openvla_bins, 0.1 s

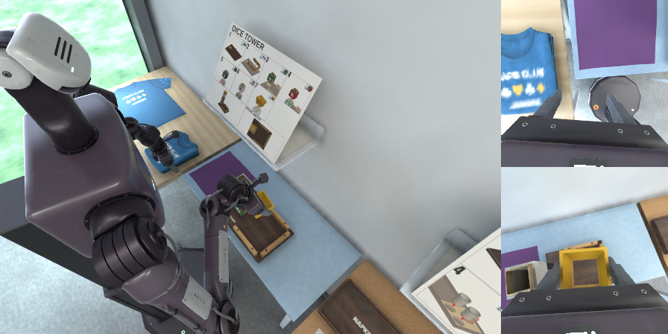R 40 129 939, 47 32 83, 48 69 -54, 79. L -350 -16 1191, 19 50 85, 47 71 -52, 82. Base. Camera 1089, -1 -59 -80

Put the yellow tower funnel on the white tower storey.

120 112 131 128 124 123 153 128 128 128 128 128 128 191 128 128 128
